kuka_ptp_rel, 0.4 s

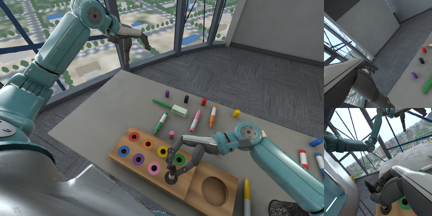R joints 59 15 -74 84 125 -69 -5, 287 79 117, -94 16 -29, 17 98 -4, 12, tips 15 32 124, 21 59 126, 4 59 125. L joints 41 57 -4 104 60 -78 6, 559 410 220, 14 -3 -99, -98 17 -14, 96, tips 15 12 123, 21 -106 124, 4 -106 125. Torso joints 238. Base. Head 32 51. Camera 161 41 536, 53 34 -77, 54 -84 0

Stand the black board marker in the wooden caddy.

R: PTP_REL {A1 -1.44, A2 -0.82, A3 -0.23, A4 -2.80, A5 -0.54, A6 -0.69, A7 -2.58}
R: GRIP(0.0)
R: SET_thumb({thumb_x 0.9, thumb_y -0.1, thumb_z 0.0})
